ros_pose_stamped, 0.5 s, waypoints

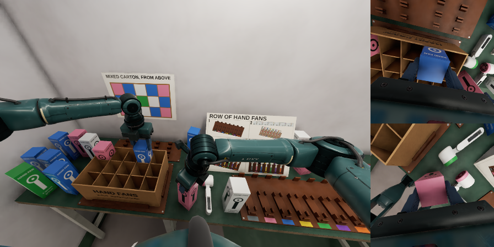R 352 19 143, 12 17 -98, 83 -55 0, 55. L 478 228 175, 0 0 -100, -1 -100 0, 55. Base. Head 5 36. Camera 116 8 578, 81 7 -59, 9 -100 0
right_pose: {position: {x: 0.3518, y: 0.0185, z: 0.1430}, orientation: {x: -0.876, y: -0.470, z: -0.093, w: 0.050}}
right_gripper: {position: 0.0555}
left_pose: {position: {x: 0.4777, y: 0.2285, z: 0.1747}, orientation: {x: 1.000, y: -0.005, z: 0.000, w: 0.000}}
left_gripper: {position: 0.0553}
base: {forward: 0.0000, left: 0.0000, turn_left: 0.000}
head: {pan: 0.087, tilt: 0.630}

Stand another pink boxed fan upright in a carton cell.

right_pose: {position: {x: 0.3517, y: 0.0186, z: 0.1435}, orientation: {x: -0.874, y: -0.474, z: -0.094, w: 0.051}}
right_gripper: {position: 0.0524}
left_pose: {position: {x: 0.4778, y: 0.2286, z: 0.1536}, orientation: {x: 1.000, y: -0.005, z: 0.000, w: 0.000}}
left_gripper: {position: 0.0515}
base: {forward: 0.0000, left: 0.0001, turn_left: 0.000}
